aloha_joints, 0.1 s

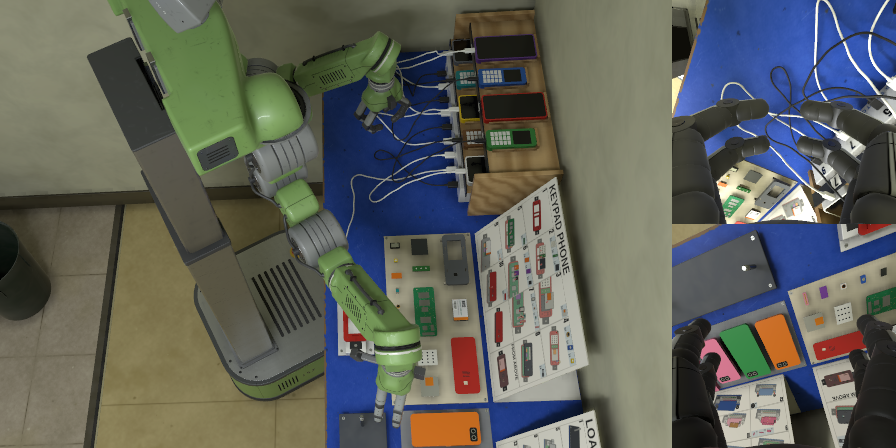R joints 88 -19 80 54 65 -153 -68, 98 -601 1007, 0 0 -100, 70 71 0, 126, tips 18 -74 147, 18 74 147, -18 74 147, -18 -74 147. L joints -32 -15 54 80 107 162 -37, 404 0 962, 2 0 -100, 100 7 2, 24, tips 18 20 131, 18 -20 131, -18 -20 131, -18 20 131. Torso joints 785. Base. Camera -124 -968 2527, 17 44 -88, 88 -47 -6
[-0.551, -0.262, 0.936, 1.395, 1.862, 2.834, -0.654, 0.19, 0.018, 0.020, 0.131, 0.018, -0.020, 0.131, -0.018, -0.020, 0.131, -0.018, 0.020, 0.131, 1.528, -0.332, 1.400, 0.939, 1.130, -2.677, -1.190, 1.00, 0.018, -0.074, 0.147, 0.018, 0.074, 0.147, -0.018, 0.074, 0.147, -0.018, -0.074, 0.147, 0.785, 0.000, 0.000, 0.000]

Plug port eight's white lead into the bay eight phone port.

[-0.674, -0.312, 0.873, 1.485, 1.932, 2.772, -0.683, 0.19, 0.018, 0.020, 0.131, 0.018, -0.020, 0.131, -0.018, -0.020, 0.131, -0.018, 0.020, 0.131, 1.528, -0.332, 1.400, 0.939, 1.130, -2.677, -1.190, 1.00, 0.018, -0.074, 0.147, 0.018, 0.074, 0.147, -0.018, 0.074, 0.147, -0.018, -0.074, 0.147, 0.785, 0.000, 0.000, 0.000]
